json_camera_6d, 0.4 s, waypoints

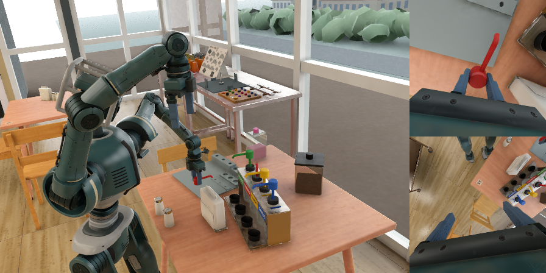R -63 -58 1033, 8 92 38, 30 -39 87, 110. L -39 223 1786, 8 92 39, 56 28 -78, 35. Base. Camera 1804, -8 -92 -38
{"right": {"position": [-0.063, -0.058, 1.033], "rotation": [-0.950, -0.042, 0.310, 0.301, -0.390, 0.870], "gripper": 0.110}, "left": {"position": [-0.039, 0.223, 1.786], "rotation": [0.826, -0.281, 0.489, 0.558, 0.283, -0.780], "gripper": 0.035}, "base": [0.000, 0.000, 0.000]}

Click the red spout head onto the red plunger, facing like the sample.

{"right": {"position": [-0.063, -0.058, 1.033], "rotation": [-0.950, -0.042, 0.310, 0.301, -0.391, 0.870], "gripper": 0.110}, "left": {"position": [-0.027, 0.190, 1.732], "rotation": [0.498, -0.375, 0.782, 0.864, 0.134, -0.486], "gripper": 0.028}, "base": [0.000, 0.000, 0.000]}
